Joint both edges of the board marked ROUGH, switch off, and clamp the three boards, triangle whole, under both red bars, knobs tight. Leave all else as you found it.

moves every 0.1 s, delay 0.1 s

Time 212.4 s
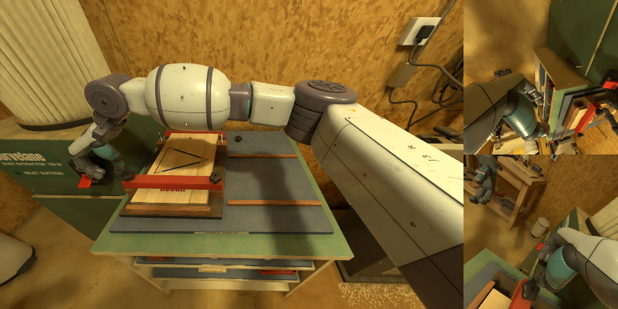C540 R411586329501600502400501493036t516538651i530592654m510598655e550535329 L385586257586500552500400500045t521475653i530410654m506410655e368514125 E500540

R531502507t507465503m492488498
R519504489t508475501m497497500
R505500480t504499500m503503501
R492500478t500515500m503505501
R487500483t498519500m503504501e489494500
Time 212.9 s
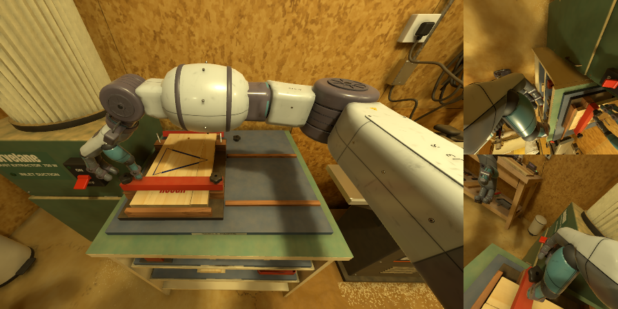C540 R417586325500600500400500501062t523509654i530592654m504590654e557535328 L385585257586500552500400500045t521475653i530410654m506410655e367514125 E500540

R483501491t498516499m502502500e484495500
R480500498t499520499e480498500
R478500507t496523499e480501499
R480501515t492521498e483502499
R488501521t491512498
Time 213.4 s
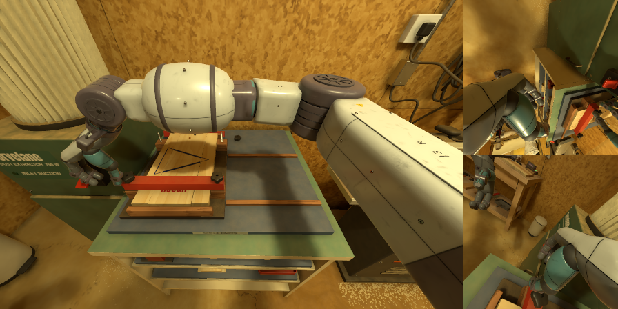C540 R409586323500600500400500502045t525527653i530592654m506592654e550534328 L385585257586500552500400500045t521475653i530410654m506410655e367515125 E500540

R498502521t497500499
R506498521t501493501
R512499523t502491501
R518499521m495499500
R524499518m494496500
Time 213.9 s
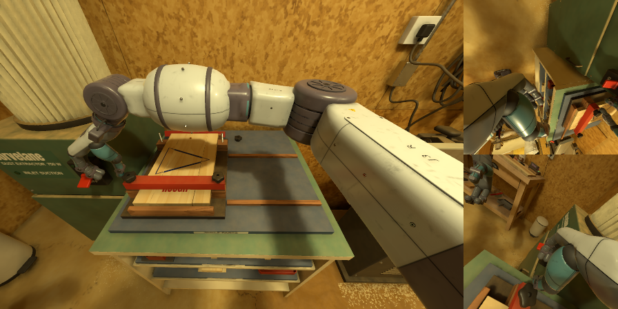C540 R409586329501600501400501497044t521530652i530592654m511597655e548536329 L385585257586500552500400500045t521475653i530410654m506410655e367514125 E500540

R527499512t500492501m492492499e527496501
R527500504t501486503m492488499
R516502487t503484503m498497500
R504500478t505488502m501500500
R493499476t507493501m502502500
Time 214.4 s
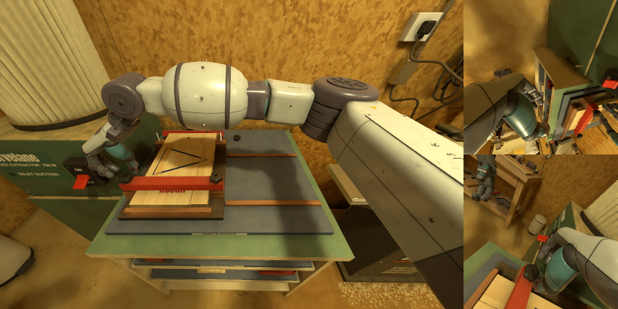C540 R418586328500600500400500500049t516521653i530592654m504590654e556535327 L384585257586500552500400500045t521475653i530410654m506410655e366514124 E500540

R487499479t509499500
R482499485t512507500e483496500
R478499491t515516500e479496499
R476499498t517525501e479498499
R476499505t517531500e479500499
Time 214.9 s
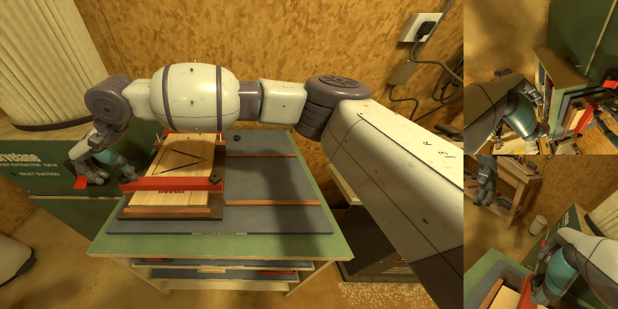C540 R412586324501600500400501500070t515501652i530592654m506591654e552534328 L384585257586500552500400500045t521475653i530410654m506410655e366515124 E500540

R483499512t514534499e486502500
R491499517t510535497e492502500
R500499520t506535496e501502500
R507499522t502531495m498503500
R513499521t500529495m496502500
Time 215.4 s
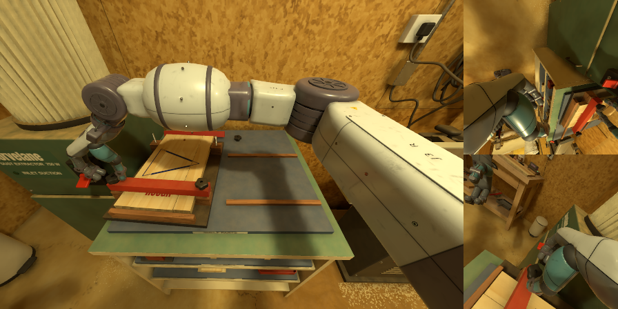C540 R410586329501600501400501497052t533521654i530592654m510593654e548536329 L384585257586500552500400500045t521475653i530410654m506410655e367514125 E500540

R518499518t498527495
R518500508t496520496m495501501
R515501491t493496501m499500500
R510498481t492482503m501500500e511494500
R505498479t493480504e505493500
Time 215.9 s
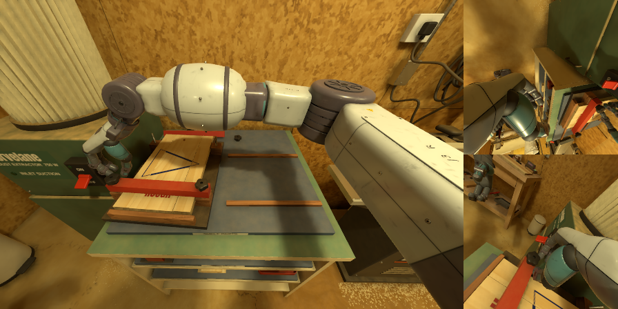C540 R417586330500600500400500501031t527542650i529595654m505592654e556536328 L385585257586500552500400500045t521475653i530410654m506410655e367514124 E500540

R506500483t496486502i501494500m501500500e506496500
R511500492i502489500e511500499
R512500496i502485499
Ri502480499
Ri502477498
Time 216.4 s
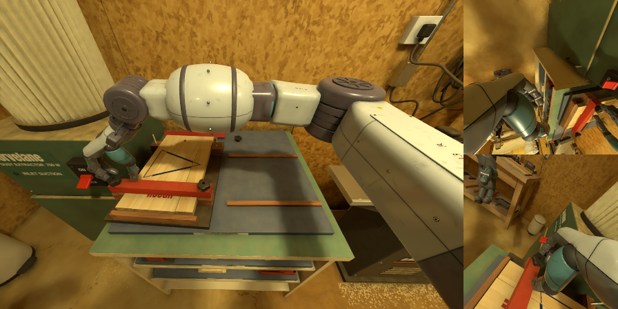C540 R420587326500600500400500502054t521525653i529605655m506592654e560535328 L385586257586500552500400500045t521475653i530410654m506410655e367515124 E500540

Ri501476497
Ri501475497
Ri500495499m500498500
Rt500503500i499501499m500495500
R506501500i499502499
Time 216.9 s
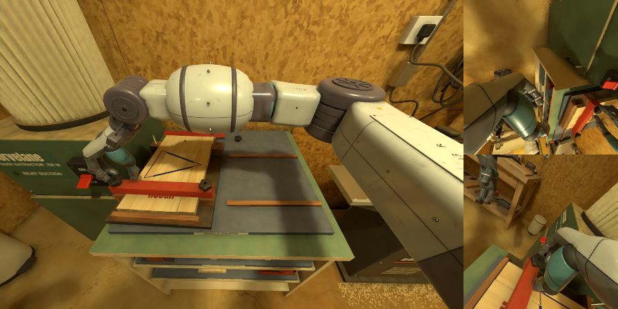C540 R420587326500600500400500502052t521525653i531602655m506591654e560535328 L385586257586500552500400500045t521475653i530410654m506410655e367515124 E500540

Rt500503500m500495500
Rt500503500i500499500m500495500
Rt500503500i500498500m500495500
Rm500495500
Rt500502500m500495500
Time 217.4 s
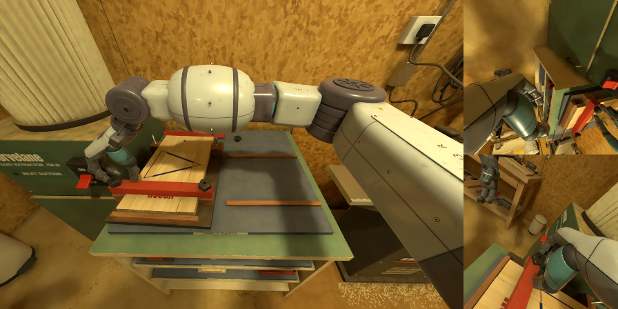C540 R421587326500600500400500501046t522529653i530608654m506583654e561535328 L385586257586500552500400500045t521475653i530410654m506410655e367515125 E500540

Rt500502500m500495500
Rt500502500m500495500
Rt500503500m500495500
Rm500495500
Rt500503500m500495500
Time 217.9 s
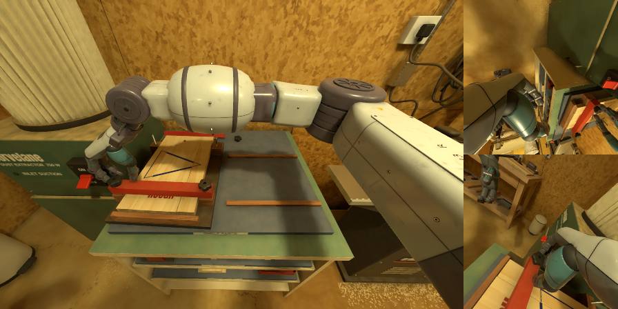C540 R421587326500600500400500501040t522532653i530608654m506575654e561535328 L385586257586500552500400500045t521475653i530410654m506410655e367515125 E500540

Rt499503500m500495500
Rm500495500
Rt500503500m500495500
Rt500503500m500495500
Rm500496500
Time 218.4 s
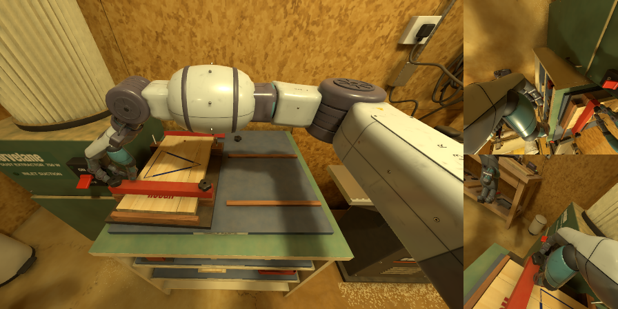C540 R421587326500600500400500501032t521536653i530608654m506568655e561535328 L385586257586500552500400500045t521475653i530410654m506410655e367515125 E500540

Rt500503500
Rt500503500
Rt500503500
Rt500503500
Rt500503500
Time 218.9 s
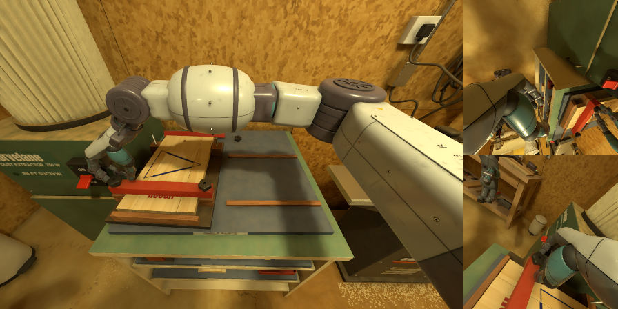C540 R421587326500600500400500501026t522540653i530608654m506565655e561535328 L385586257586500552500400500045t521475653i530410654m506410655e367515125 E500540

Rt500503500
Rt500503500
Rt500503500
Rt500503500
Rt499503500
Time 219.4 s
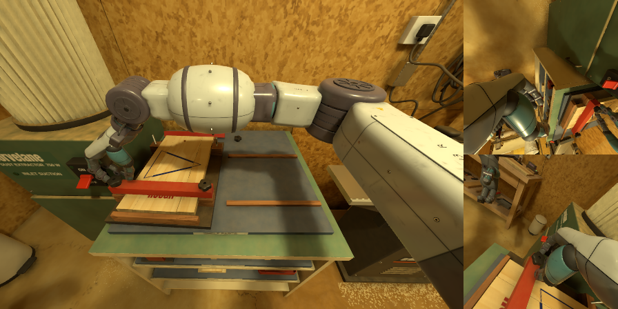C540 R421587326500600500400500501022t522545653i530608654m506565655e561535328 L385586257586500552500400500045t521475653i530410654m506410655e367515125 E500540

Rt499503500
Rt500503500
Rt500503500
Rt500503500
Rt500503500
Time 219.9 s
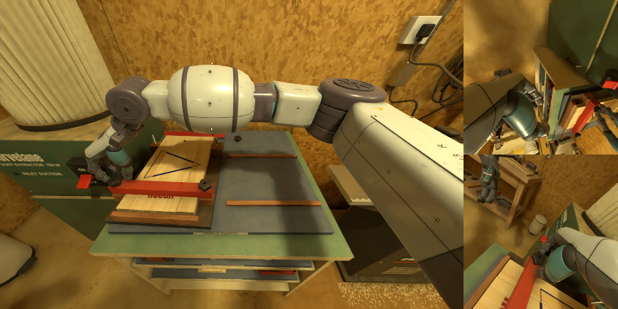C540 R421587326500600500400500501017t521549653i530608654m506565655e561535328 L385586257586500552500400500045t521475653i530410654m506410655e367515125 E500540

Rt501506497i499492500m500497498
Rt502517493i499484500m500493497
Rt503527487i499476499m501490495
Rt503525487i500476498m501491495
Ri500476497
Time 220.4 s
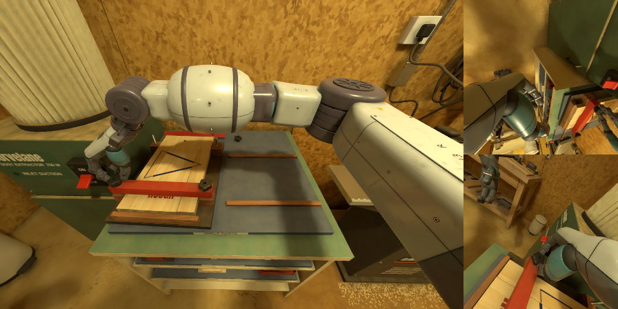C540 R421587326500600500400500501005t523558650i530605655m506560653e561535328 L385586257586500552500400500045t521475653i530410654m506410655e367515125 E500540

R501500500t502522489m500493496
hold
R501500500
R501501500
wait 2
Rt501516493i500483499m500497498
Rt500505498i500495500m500499499
Rt500499500i500501500m500501500
hold
Rt500499500m500501500
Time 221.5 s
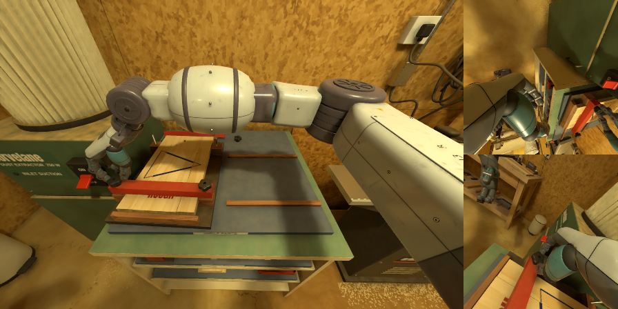C540 R421587326500600500400500501005t524558650i530607654m506558651e561536328 L385586257586500552500400500045t521475653i530410654m506410655e367515125 E500540

R500501500t499498500i500499500m500501500
Rt499496500i500502500m500504500
Rt499486502i500506500m500510501
Rt498476503i500510500m500521503
Rt498473503i500510500m500524503
Rt499480501i500505500
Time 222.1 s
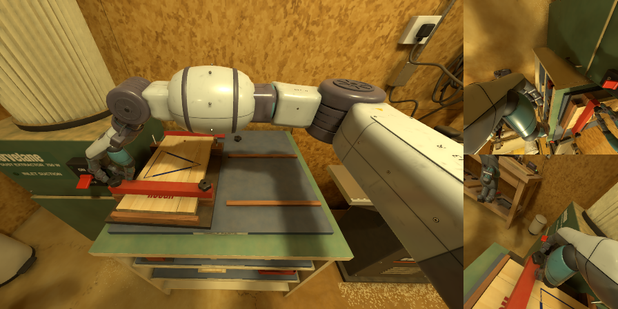C540 R421587326500600500400500501034t522541652i530616654m506573653e561536328 L385586257586500552500400500045t521475653i530410654m506410655e367515125 E500540

Rt499489501i499500500m500514501
Rt500495500i500497500
hold
R500499500t500499500i500497500
R500496500i500497500
